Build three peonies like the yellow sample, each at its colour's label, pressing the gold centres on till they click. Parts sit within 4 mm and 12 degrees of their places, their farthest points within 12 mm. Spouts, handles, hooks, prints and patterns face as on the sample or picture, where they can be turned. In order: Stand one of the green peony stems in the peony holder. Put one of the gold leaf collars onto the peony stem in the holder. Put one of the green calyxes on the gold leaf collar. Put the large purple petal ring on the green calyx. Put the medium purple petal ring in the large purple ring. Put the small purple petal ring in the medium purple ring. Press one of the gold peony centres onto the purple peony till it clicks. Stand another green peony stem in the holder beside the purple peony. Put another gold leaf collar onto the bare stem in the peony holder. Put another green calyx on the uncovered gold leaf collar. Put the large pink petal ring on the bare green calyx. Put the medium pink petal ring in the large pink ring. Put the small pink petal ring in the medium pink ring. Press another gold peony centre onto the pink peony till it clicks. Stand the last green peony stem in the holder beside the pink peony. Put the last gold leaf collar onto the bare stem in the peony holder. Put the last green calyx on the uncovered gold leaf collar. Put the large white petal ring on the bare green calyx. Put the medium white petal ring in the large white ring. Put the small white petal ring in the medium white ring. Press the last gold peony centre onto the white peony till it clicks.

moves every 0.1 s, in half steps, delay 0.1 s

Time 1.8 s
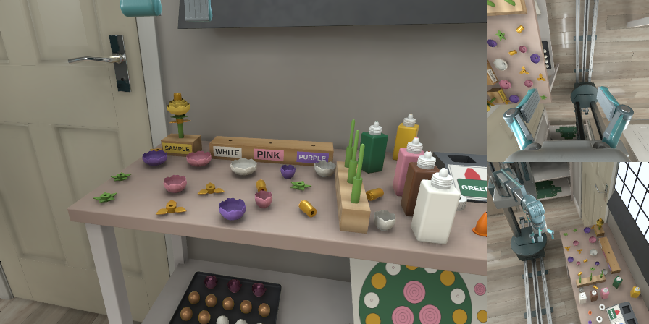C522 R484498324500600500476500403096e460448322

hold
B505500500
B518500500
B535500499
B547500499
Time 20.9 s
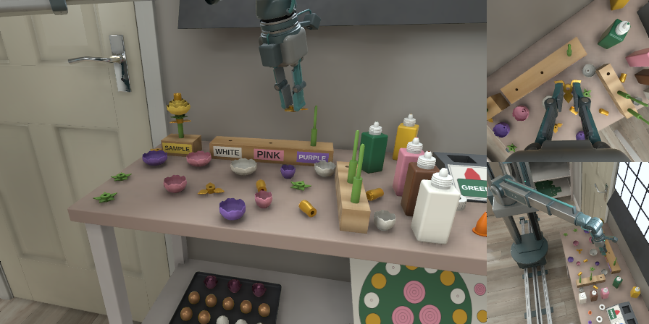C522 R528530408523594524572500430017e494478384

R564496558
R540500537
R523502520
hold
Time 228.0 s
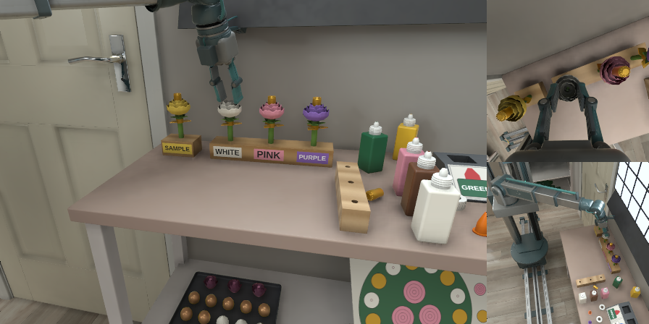C522 R492532430518594528584500446039e461481399

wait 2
R496494493
R491486481
R501482459500504500500
R528488432500510500500
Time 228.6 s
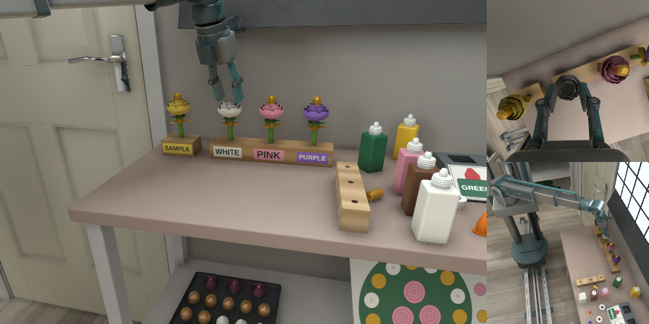C522 R491531428519594528584500446039e460479397

R564502415498516501500
R591518410498520501500
R608530413498522501500
R617536418498524501500
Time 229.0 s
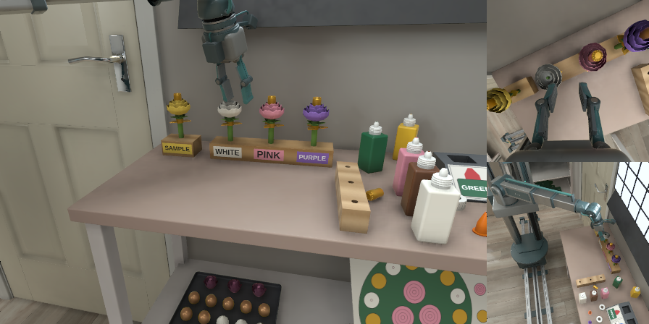C522 R500532416520594526580500439039e470481386

R620540421498524501486
R621540423498526501500
R620542421498526501500
R620542421497524503500
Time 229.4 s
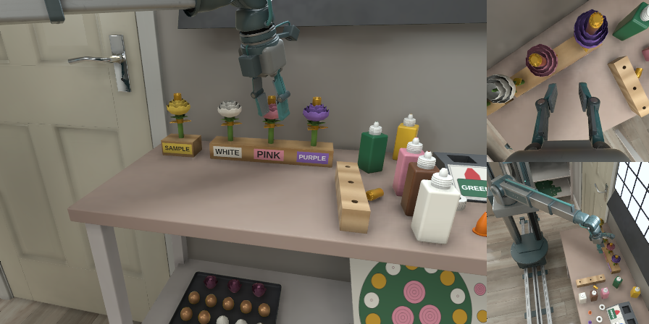C522 R517537405522595524572500431035e482484380

R620542421497524503500
R623542422498524501500
R620542424498524501500
R615540425498524501500
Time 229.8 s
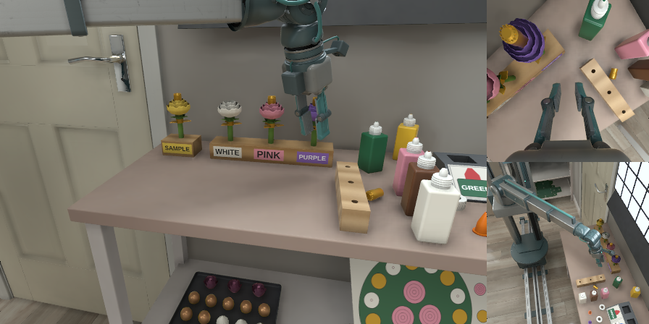C522 R538544391524595519561501421025e503491370

R604534433498522501500
R584528445498518501500
R559520461497512500500
R536512477
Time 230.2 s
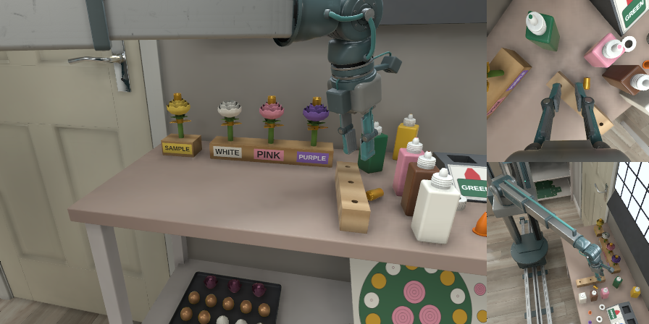C522 R554550381525596516552501414025e517495364

R518506487
R508502493500502500500
hold
hold
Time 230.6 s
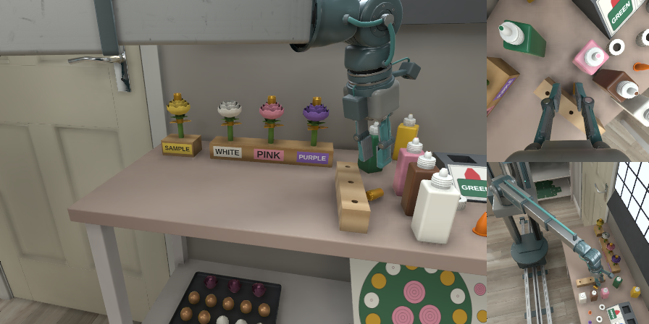C522 R557551379525596514550500413025e519496363

hold
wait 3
R507508496500494500500
R514516488500490500500
R514524480498488501500
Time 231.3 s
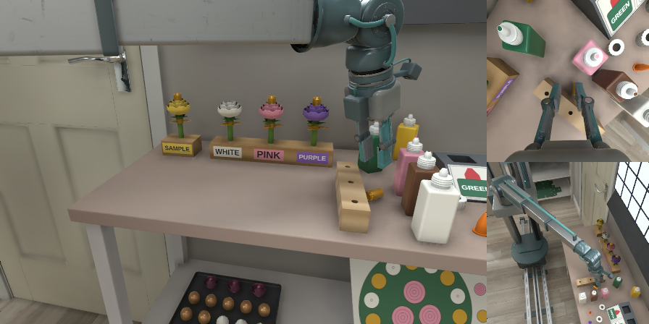C522 R558552378525596515551500414025e520497362

R511528477497488503500
R506528479
R502524485498496504500
R501522489497504505500
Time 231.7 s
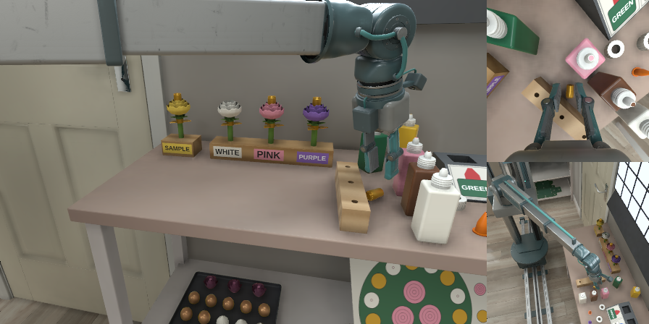C522 R559556375523596515556500417025e522500359

R500520494495510507500
R500522497495516507500
R500522500495518507500
R502520499497518508500
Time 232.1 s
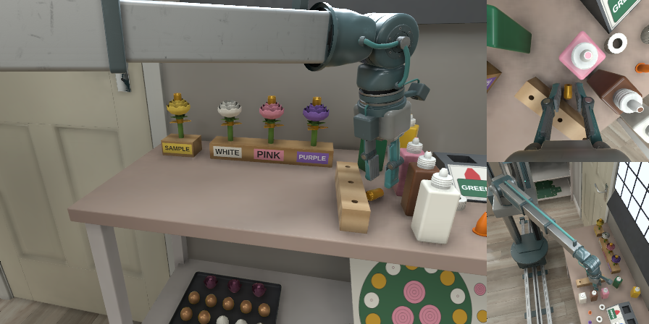C522 R559559375520597512550500413025e524503361

R502520499495518510500
R502520499495518510500
R500520500497518508500
R500520500497516508500
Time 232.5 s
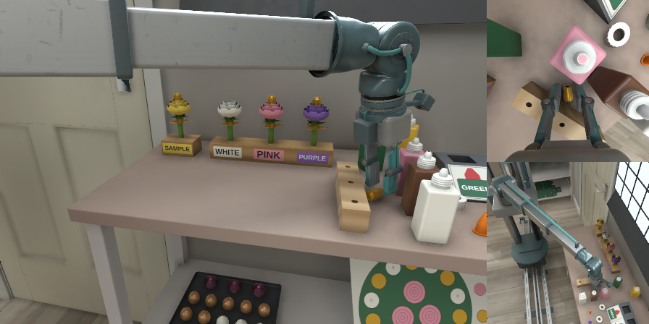C522 R559562374517598508542500409025e526504362

R500518500497516508500
R500516500497512505500
R501510502498508504500
R500506500
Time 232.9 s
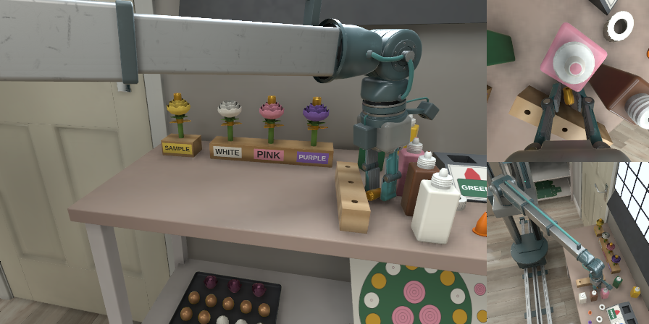C522 R559565374514599505535500406025e528507364

hold
hold
hold
R500500500500500500486
hold
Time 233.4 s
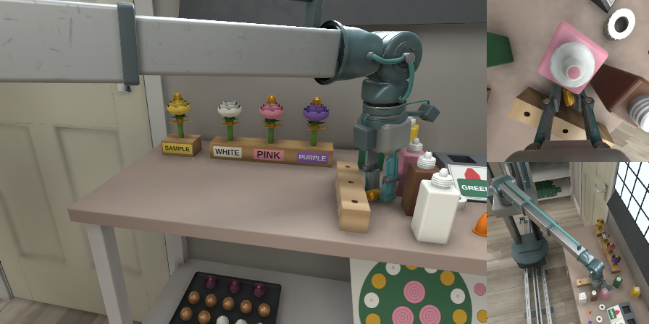C522 R559565374513599505534500406025e528507364

hold
hold
hold
hold
R500500500500500500493
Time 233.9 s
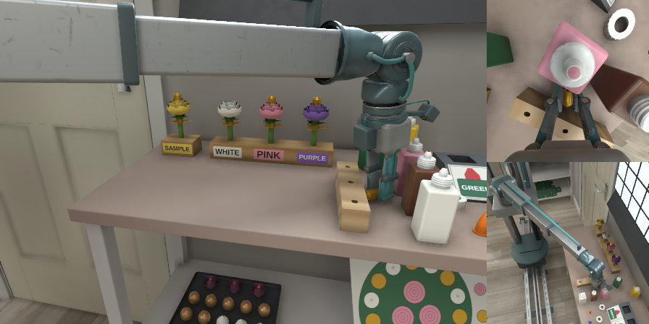C522 R559565374513599505534500406016e528507364

hold
hold
R500492500500494497500
R500484500502488493500
R498474501505480490500
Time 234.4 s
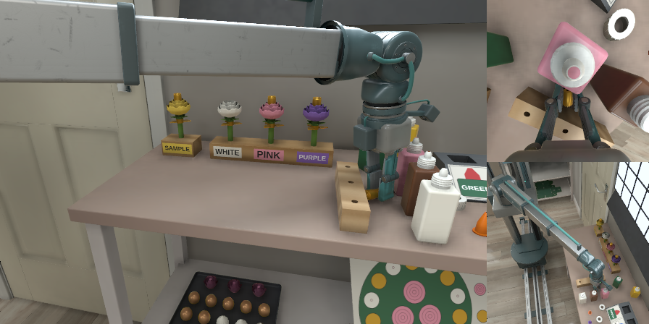C522 R560565374514599505535500406016e528506364

R498470501505474488500
R498466501507472486500
R498464501507472486500
R500462506508476488500
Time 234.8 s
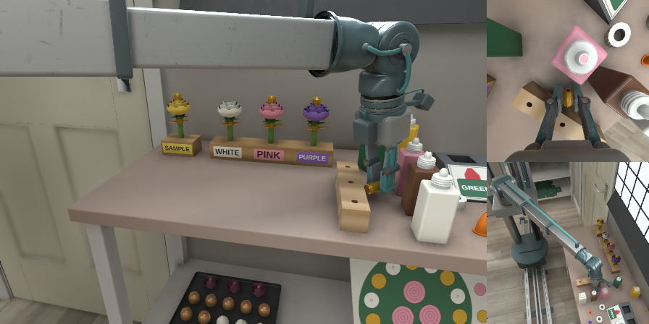C522 R559561375518598509546500411016e525504362

R496460511506484489500
R484458522506496492500
R464460526502502496500
R435472520498494501500
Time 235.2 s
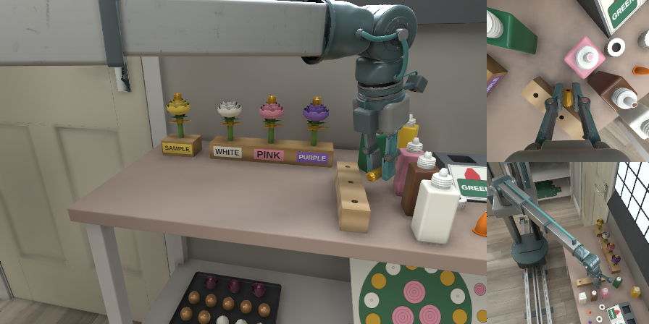C522 R558554377523596515554500416016e520498361

R412486508494480508500
R402502506492470512500
R406512511491464514500
R414520517489462512500
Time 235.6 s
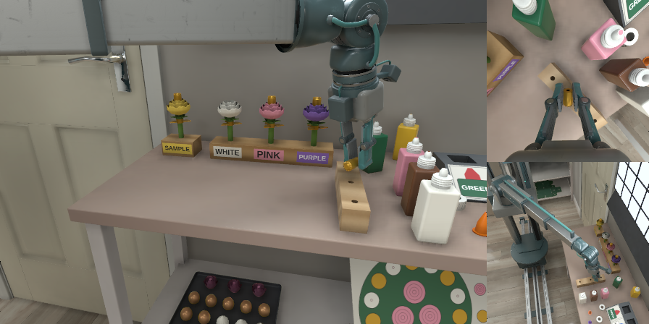C522 R545552379519597514562500422016e510496363

R423526522489462512500
R442534522489468509500
R463542519492478507500
R481538512
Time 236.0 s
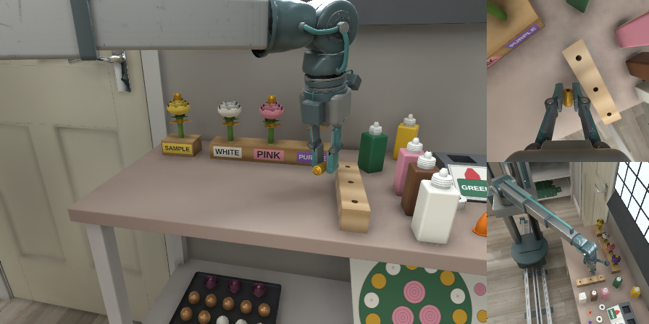C522 R535555381511599512575500434016e505498366

R492528507
hold
hold
hold
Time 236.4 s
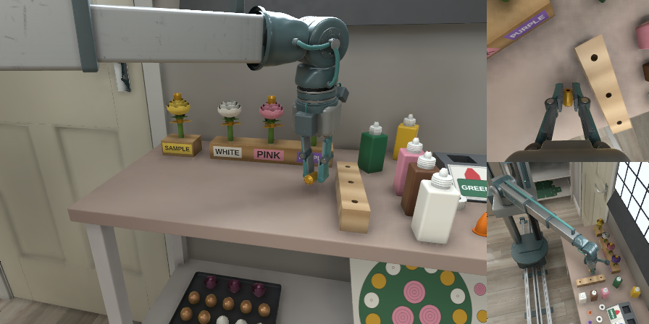C522 R532560383509599511578500438016e504503368

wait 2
R500508500
R499516498
R499524498
R500526500
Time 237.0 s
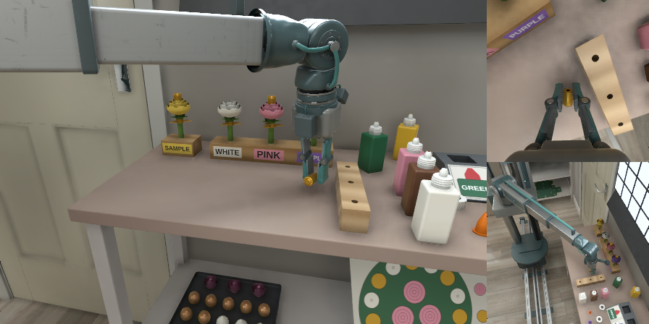C522 R532562383509599511578500437016e504504368

R500522500
R500516500
hold
hold
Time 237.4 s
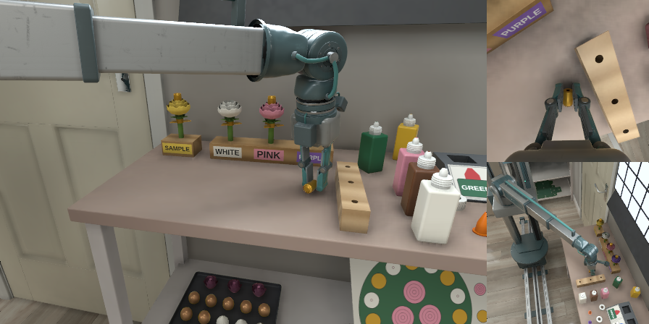C522 R532565383509599511578500437016e504507368

hold
hold
R500500500500498500511
hold
hold
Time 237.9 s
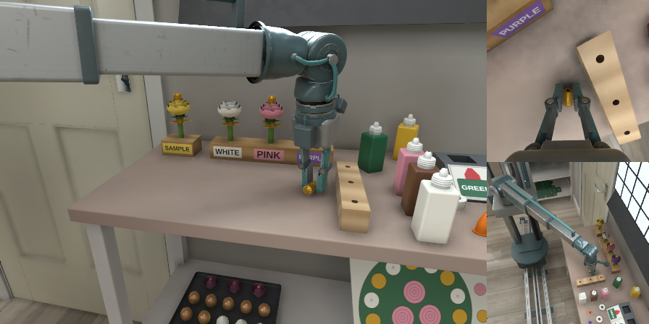C522 R532565383509599511578500438019e504507368

hold
hold
hold
hold
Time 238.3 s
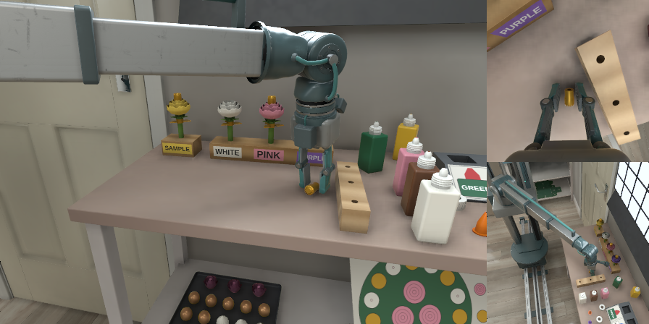C522 R532565383509599511579500438027e504507368

R495498494504502499500
R491496487507502496500
R483494478510504494500
R478496472512504489500
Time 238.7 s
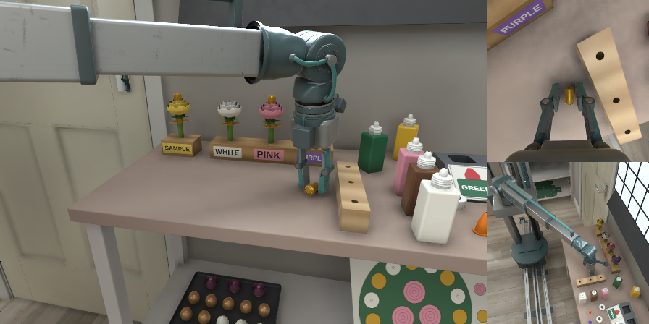C522 R531565381511599513578500437027e502507365

R479500473512504489500
R482502476511504491500
R488502484
R494502490505502496500
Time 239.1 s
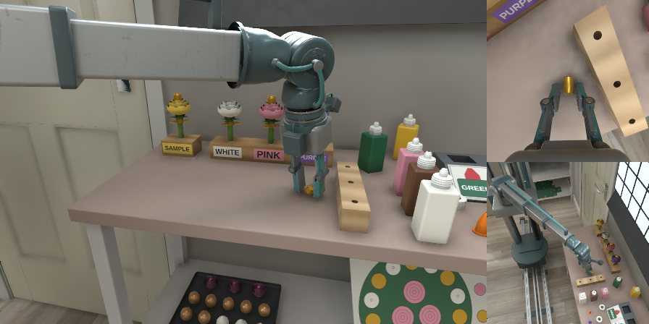C522 R528565377516597519577500436027e495508358

hold
hold
R499500498
hold
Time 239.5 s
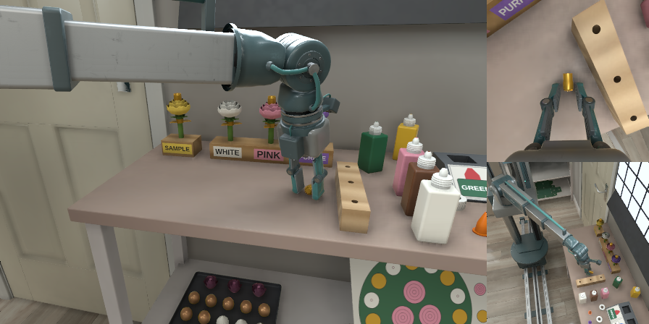C522 R527565377517597520576500435027e494508357

hold
R500500500500500500484
hold
hold
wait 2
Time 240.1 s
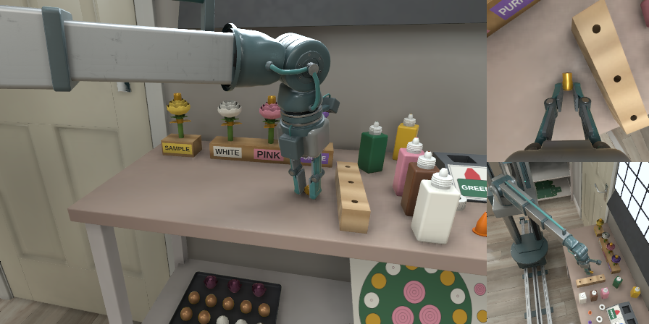C522 R527565377517597520576500435017e494508357

hold
hold
R500500500500500500490
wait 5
R498482501500502500500
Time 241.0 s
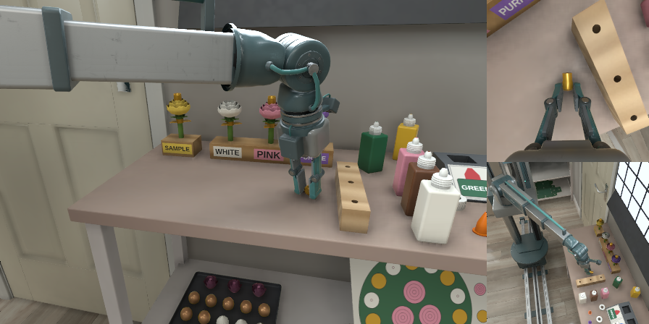C522 R527565377517597520576500435017e494508357

R497462505498506501500
R489434515494522505500
R481412527491540511500
R473400539489558515500
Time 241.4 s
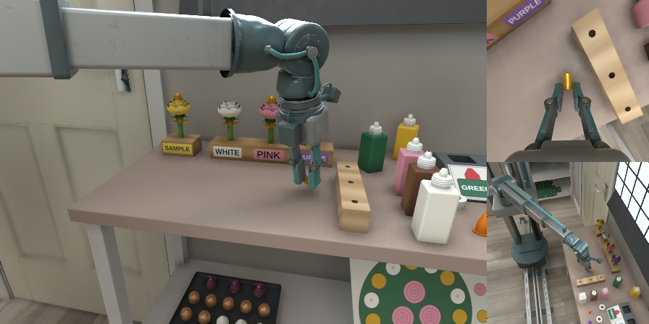C522 R526557378516597516570500429017e493500361

R469396546486570518500
R466396549487576519500
R463398551489578523500
R461400553491578526500
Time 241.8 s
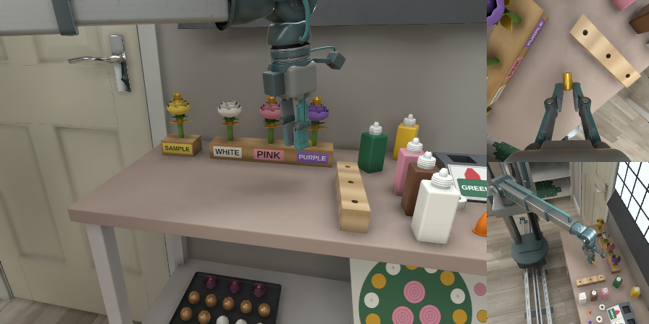C522 R521540386510599504538500407017e492485373

R461406556494576529500
R459416557495574534500
R458426558499572538500
R458438558503570546500
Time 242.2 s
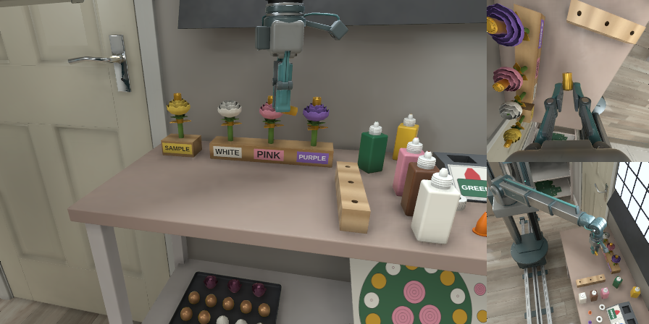C522 R515527395494600500498500400017e496473383

R459448560508566549500
R458462561515562553500
R458474564519558555500
R456486562525554558500
